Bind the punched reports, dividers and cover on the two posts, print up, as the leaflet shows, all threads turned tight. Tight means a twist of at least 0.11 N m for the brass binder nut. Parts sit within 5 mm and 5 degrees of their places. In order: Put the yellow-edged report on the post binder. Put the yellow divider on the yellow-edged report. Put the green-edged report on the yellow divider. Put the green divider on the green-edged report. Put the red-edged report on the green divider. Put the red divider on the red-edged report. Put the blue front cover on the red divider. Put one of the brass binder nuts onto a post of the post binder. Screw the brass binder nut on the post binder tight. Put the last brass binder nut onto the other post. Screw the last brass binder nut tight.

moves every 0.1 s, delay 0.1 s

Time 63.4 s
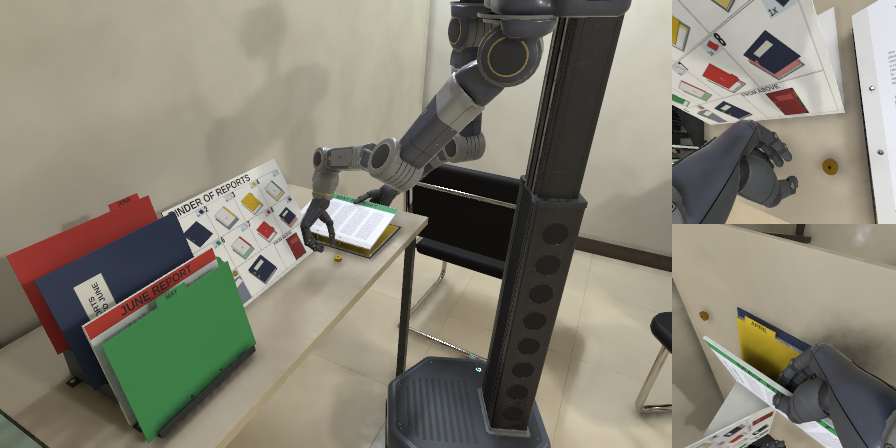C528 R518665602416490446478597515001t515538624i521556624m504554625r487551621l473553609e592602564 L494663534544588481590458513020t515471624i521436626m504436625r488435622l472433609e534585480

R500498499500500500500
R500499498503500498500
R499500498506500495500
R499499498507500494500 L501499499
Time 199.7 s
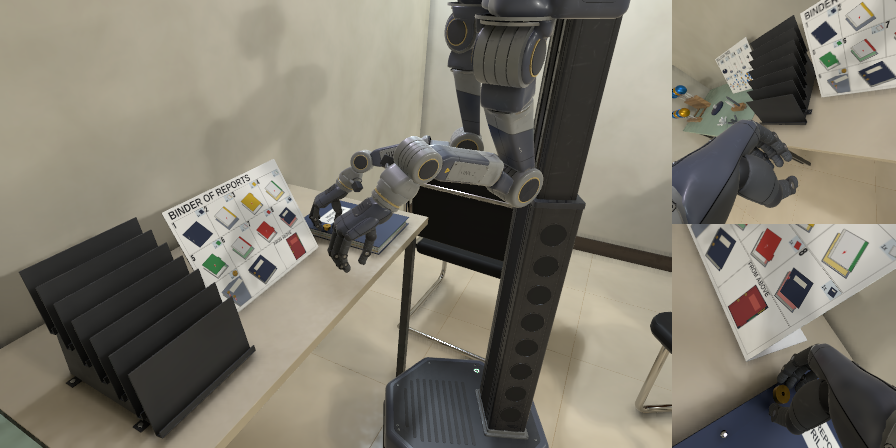C528 R494672576500600500402501482029t515525624i521569625m504569625r487570622l472572609e593603567 L510622447500600500599500516020t515471624i521436626m504436625r488435622l472433609e599597485

R501499499500456500500e480498536
R501499500500451501500
R502500502499448500500
R501499500499457500500t500505500i500496500m500495500r500495500l500495500
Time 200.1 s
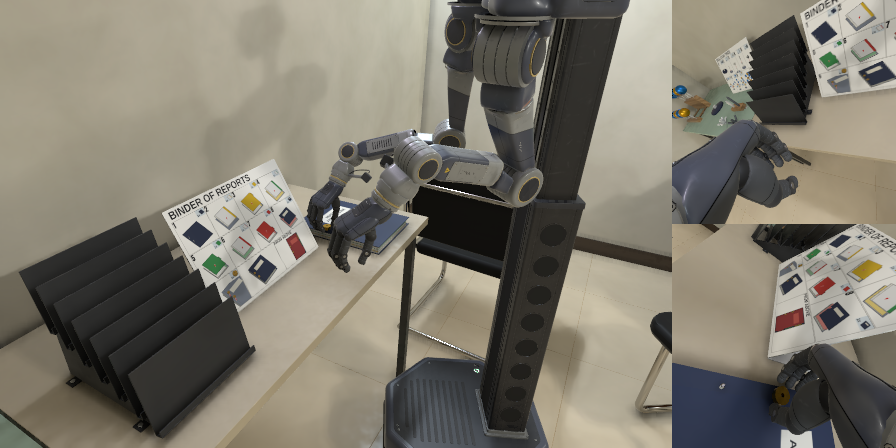C528 R494672576500600500437500422029t515525624i521569625m504569625r487570622l472572609e581600585 L510622447500600500599500516020t515471624i521436626m504436625r488435622l472433609e599596485

R501498500500476500500
R502499499500490500500t500502500i500495500m500495500r500495500l500495500
R502499498500495500500i500498500m500499500r500495500l500495500
R501499498500500500500t500505499r500495500
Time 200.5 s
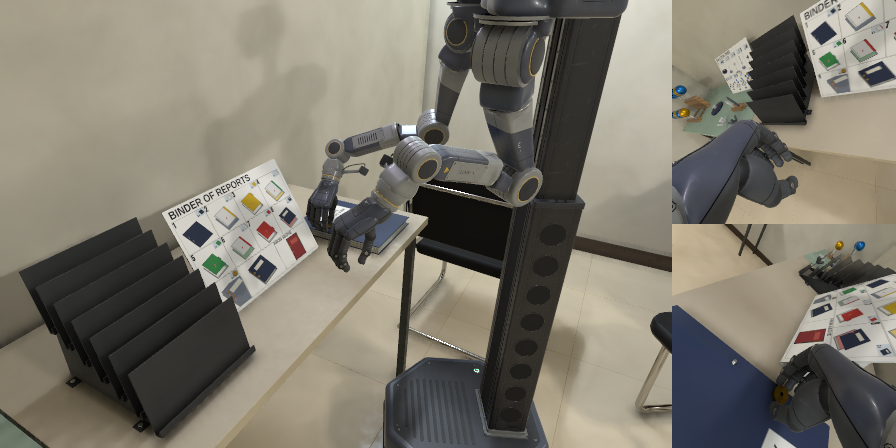C528 R494671576500600500458500409022t515527625i521564625m504564625r487563622l472565609e575598591 L510622447500600500599500516020t515471624i521436626m504436625r488435622l472433609e599596485

R501500499500507500500t501512497i500497499m500499499r500497500l500497500
R501500499500517500500t502518495i500494498m500497498
R500499498500527500500t502517495i500494498
R500499497500536500500t502517495i500493498m500496499r500499500l500499500
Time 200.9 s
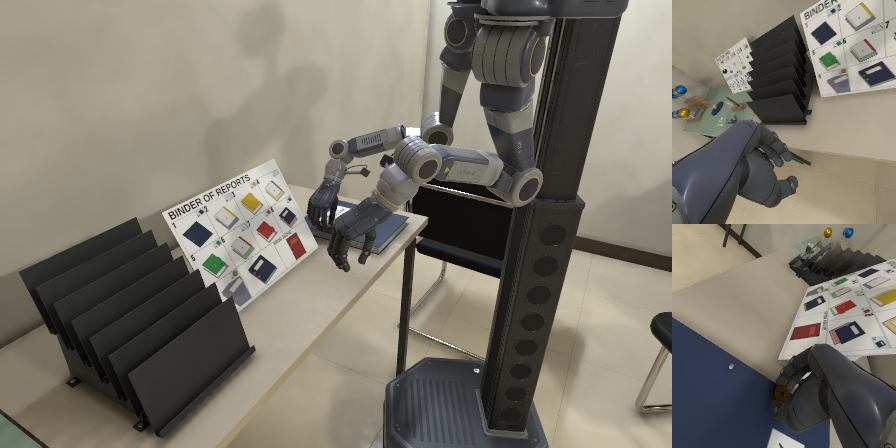C528 R495671576500600500443500418018t514530624i521563625m504562624r487560622l472562609e578599588 L510622447500600500599500516020t515471624i521436626m504436625r488435622l472433609e599596485

R500499497500544500500m500497500
R500499497500545500500
R500499498500541500500t504516495i499493498
R500499498501538500500
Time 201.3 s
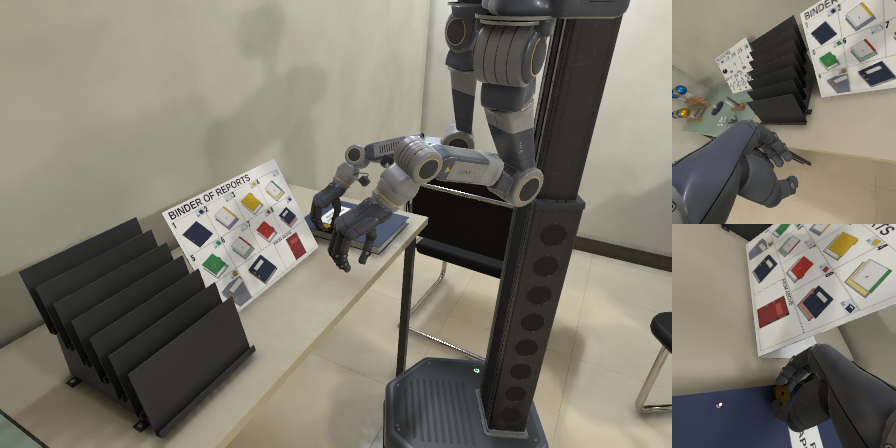C528 R495671576501600500404500473017t513530624i521563625m504562625r487559622l472561609e592603569 L510622447500600500599500516020t515471624i521436626m504436625r488435622l472433609e599596485

R500499498501535500500
R500499498500532501500
R500499498500531501500
R500499498500531500500
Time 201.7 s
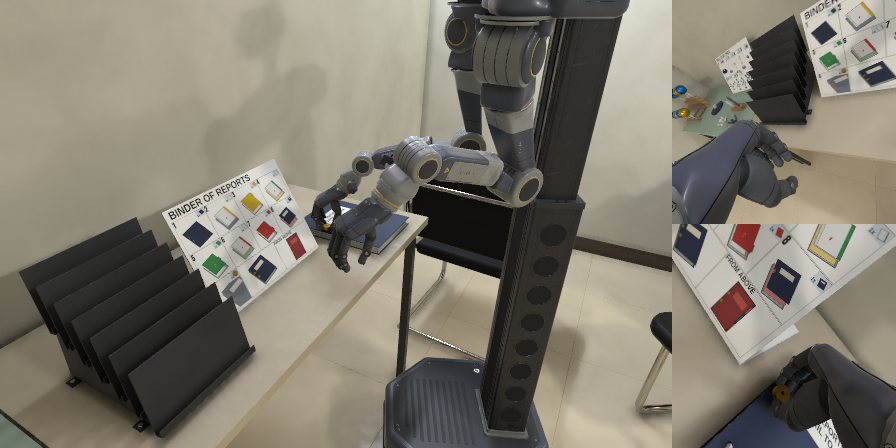C528 R494671576500600500401501516017t514531624i521563625m504563625r487559622l472561609e595602564 L510622447500600500599500516020t515471624i521436626m504436625r488435622l472433609e599596485

R499499499500531500500
R500499499500531500500t504514496i500491497m501495498
R500499499501532500500
R500500500501536500500e469498536
